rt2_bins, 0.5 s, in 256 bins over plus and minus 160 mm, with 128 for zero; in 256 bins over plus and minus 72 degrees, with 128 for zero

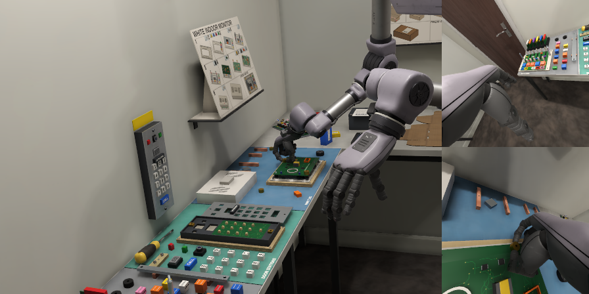R 282 -480 29, 0 0 -100, 16 -99 0, 7, tips 15 29 108, 22 59 110, 5 43 74, -11 40 66, -27 38 59. L 592 425 283, 0 0 -100, -100 0 0, 96, tips 15 12 123, 26 -105 124, 5 -106 125, -16 -106 122, -40 -102 103. Base. Camera 1113 1197 706, -31 -90 -30, -93 36 -11

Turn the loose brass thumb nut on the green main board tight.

0 127 129 128 128 128 84 255 129 140 124 128 120 122 128 128 126 128 128 126 128 128 126 128 128 128 128 128 128 0 128 128 128 128 128 128 128 128 128 128 128 128 128 128 128 128 128 128
